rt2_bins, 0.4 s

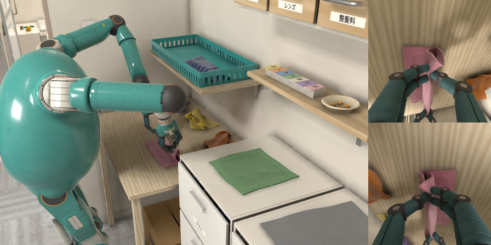R 418 -90 72, 21 18 -96, -98 1 -22, 0, tips 0 -8 144, 12 9 146, -12 8 145. L 418 88 72, 21 -19 -96, 98 0 21, 0, tips 0 9 144, 12 -8 145, -12 -8 145. Base. Camera -68 -1414 868, 34 83 -43, 92 -39 -3

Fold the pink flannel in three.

0 111 128 119 135 118 129 255 128 128 128 128 128 128 128 128 128 111 128 119 122 117 128 255 128 128 128 128 128 128 128 128 128 128 128 128
